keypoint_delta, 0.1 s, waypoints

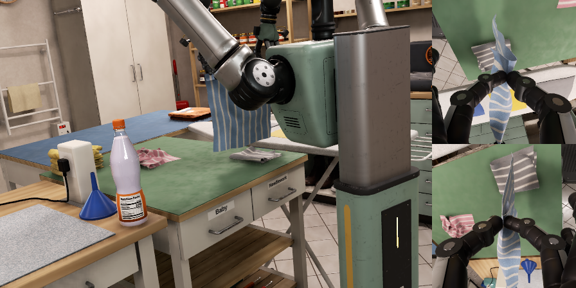R 159 139 1740, -20 98 5, 54 15 -83, 0, tips 0 -10 144, 23 78 145, 0 7 145, -23 78 145. L -36 131 1610, 4 98 19, -53 -14 84, 0, tips 0 12 146, 23 -78 145, 0 -4 148, -23 -87 141. Base. Camera 1347, -2 24 97, 99 10 0

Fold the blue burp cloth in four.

R513500484502500500501500499t500507497i500500500m500489495r500500500 L509500489498501504503502496t500487494i500499500m500520490r500500500 B500500500
